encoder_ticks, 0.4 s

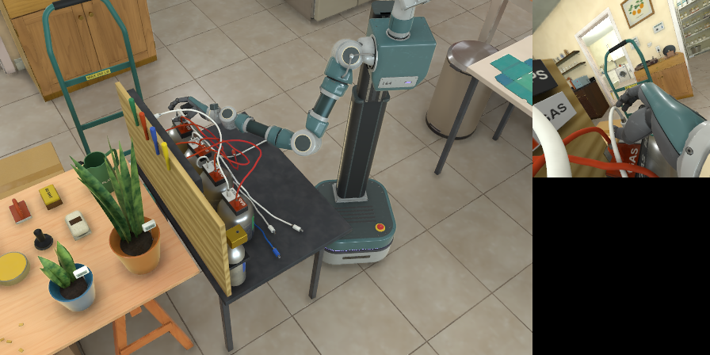R joints 32 22 117 87 32 -9 -7, 2 -805 940, 18 -93 -32, -90 -28 33, 38, tips 15 19 124, 24 72 125, 6 72 125, -10 40 65, -21 39 59. Torso joints 736. Base. Camera 1501 -563 2334, -64 5 -77, 7 100 1
2411,2300,3377,3037,2413,1944,1964,38,15,19,124,24,72,125,6,72,125,-10,40,65,-21,39,59,736,0,0,2048

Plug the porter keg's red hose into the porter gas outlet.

2414,2288,3383,3063,2413,1928,1967,37,15,21,124,24,73,125,6,72,125,-10,41,65,-21,39,59,736,0,0,2048
